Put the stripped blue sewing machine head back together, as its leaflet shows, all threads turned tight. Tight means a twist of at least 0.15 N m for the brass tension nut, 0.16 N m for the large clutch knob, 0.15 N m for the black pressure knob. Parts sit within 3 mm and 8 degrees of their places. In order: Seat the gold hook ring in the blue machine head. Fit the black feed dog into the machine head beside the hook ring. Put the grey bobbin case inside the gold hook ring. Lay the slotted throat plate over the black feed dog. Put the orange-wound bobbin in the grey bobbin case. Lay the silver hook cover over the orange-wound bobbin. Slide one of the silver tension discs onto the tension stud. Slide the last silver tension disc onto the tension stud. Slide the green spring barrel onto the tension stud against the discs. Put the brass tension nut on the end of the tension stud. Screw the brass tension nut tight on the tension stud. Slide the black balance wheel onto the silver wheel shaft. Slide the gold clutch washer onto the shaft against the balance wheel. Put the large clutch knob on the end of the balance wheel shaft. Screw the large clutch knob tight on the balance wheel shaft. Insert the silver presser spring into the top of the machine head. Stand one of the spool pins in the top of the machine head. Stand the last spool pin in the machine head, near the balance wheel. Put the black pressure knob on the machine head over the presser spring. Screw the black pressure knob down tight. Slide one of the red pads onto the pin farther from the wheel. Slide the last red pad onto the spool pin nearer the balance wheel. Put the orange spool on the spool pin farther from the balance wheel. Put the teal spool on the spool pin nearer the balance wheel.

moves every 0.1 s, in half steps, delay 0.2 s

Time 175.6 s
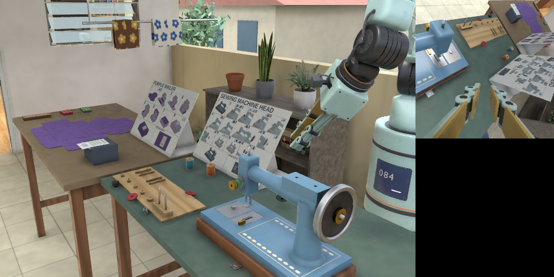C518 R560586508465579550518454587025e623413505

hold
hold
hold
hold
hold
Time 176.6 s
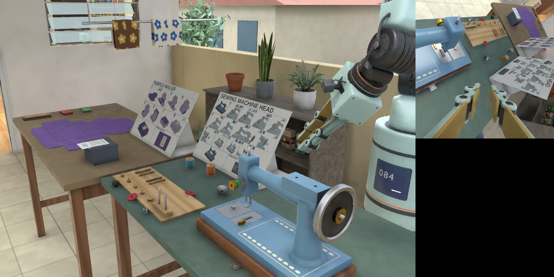C518 R564585502464577553514448584025e625415499

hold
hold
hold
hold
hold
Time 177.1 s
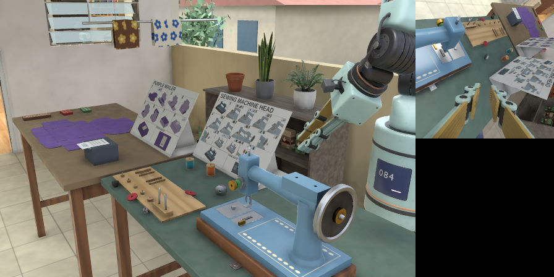C518 R564585502464577553514448584025e625415499

R499500503497506499527
R497502503492512496500
R490504508484524491500
R482506517478534486500
R472512524476542485500
R468514530471546485500
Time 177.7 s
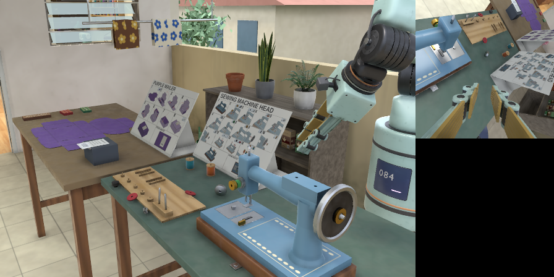C518 R564586502469579552519451585033e623414503

R462516532472544486500
R462516537471544489500
R459518535471542491500
R458518538471542491500
R456520538472542493500
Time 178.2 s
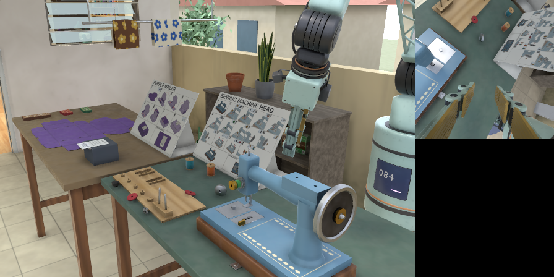C518 R555589510500593537549468581052e608413519

R453524542473542495500
R452524544472544497500
R450526545472544499500
R449528547473544501500
R447532548471544502500
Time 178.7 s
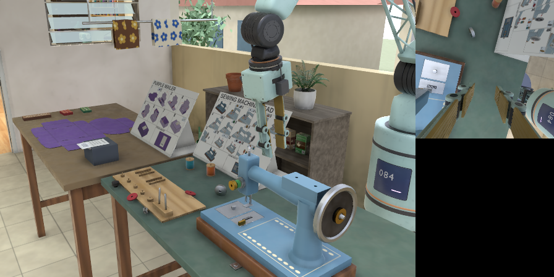C518 R544594520516598512574480565052e593416538

R441536554472548504500
R434540559472552505500
R432548562474554509500
R429554563476554510500
R434560559481552511500
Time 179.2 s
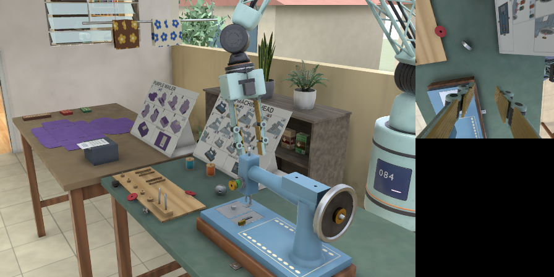C518 R528604534514596477596492527052e578423559

R439566555484550510500
R451568547491546510500
R461564535496536508500
R477554521499526504500
R490538508501516502500
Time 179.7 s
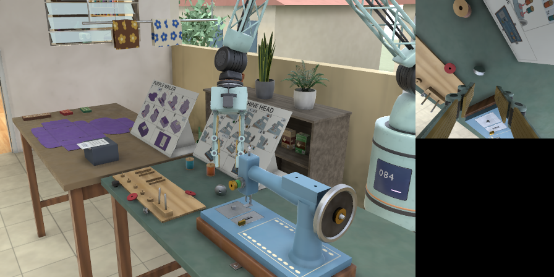C518 R510620549494591459598499482052e564435579

R498522501501508502500
hold
R502502499501502502500
hold
hold
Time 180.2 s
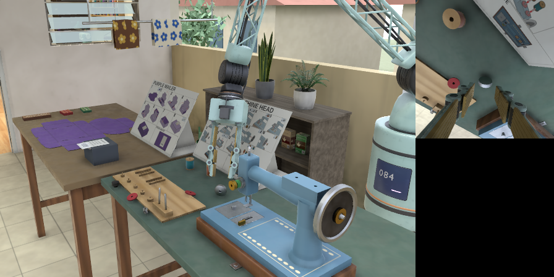C518 R507629552487591460595499469052e558442582

hold
R500508500
R501518502500498500500
R499526503
R501528502
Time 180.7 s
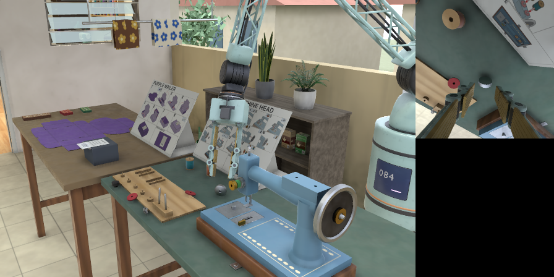C518 R507630552487591460595500468052e557442582

R500528500
R500528500
R500526500
R500528500
R500524500
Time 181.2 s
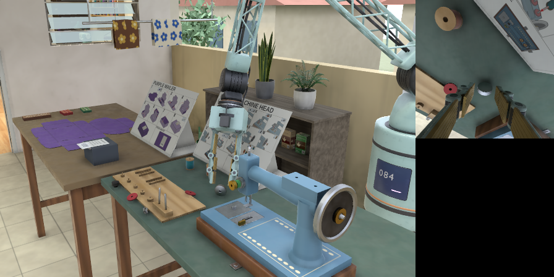C518 R507636552487591459595500469052e552447583

R500516500
R500508500
hold
hold
hold
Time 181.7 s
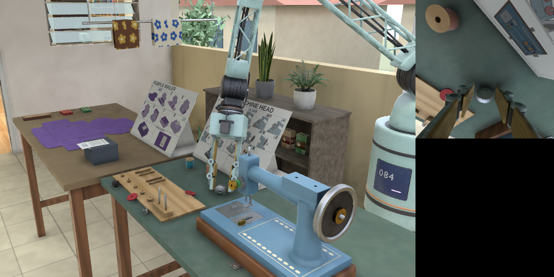C518 R507642552487591459595500469052e549452583

R500500500500500500473
hold
hold
hold
hold
hold
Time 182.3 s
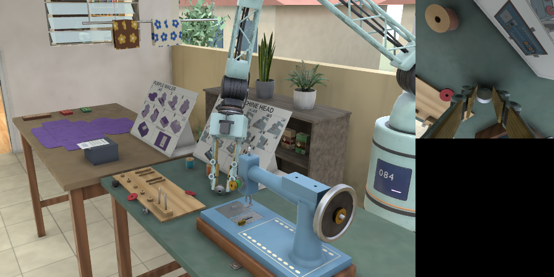C518 R507642552487591460595500469037e549452583

R500492500
R500480500
R504456499503496501500
R508428497504486505500
R526408489505474507500
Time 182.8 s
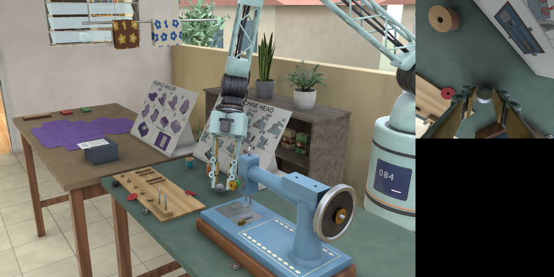C518 R507640552487591460595500469037e550450583

R552404478505460507500
R577414465506448504500
R592428455509444501500
R599442444510442499500
R600452436509438497500
